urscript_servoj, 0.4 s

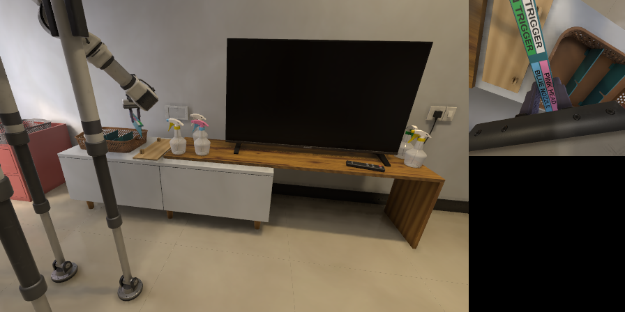R joints 36 42 -78 95 42 -102 4, 717 136 578, 0 0 -100, -70 72 0, 25. Torso joints 536. Base. Camera -436 -726 905, 90 21 -38, 23 -97 3
servoj([0.6205, 0.7351, -1.3534, 1.6512, 0.7326, -1.7749, 0.0732])
rq_move(196)
set_torso([0.536])
set_base([0.000, 0.000, 0.0000])

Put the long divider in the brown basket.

servoj([0.4438, 0.8001, -1.3581, 1.5782, 0.7879, -1.7230, -0.1011])
rq_move(254)
